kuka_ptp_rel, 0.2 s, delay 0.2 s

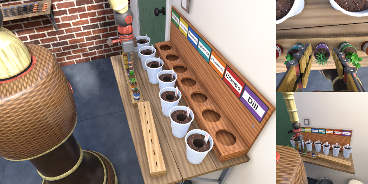R joints -3 26 44 93 0 17 21, 518 30 73, 0 0 -100, -31 -95 0, 44. Torso joints 419. Base. Camera 169 -741 722, 32 64 -70, 86 -50 -6

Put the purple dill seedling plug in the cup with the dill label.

PTP_REL {A1 -0.02, A2 0.12, A3 -0.08, A4 -0.12, A5 -0.20, A6 0.20, A7 0.22}
GRIP(31.0)
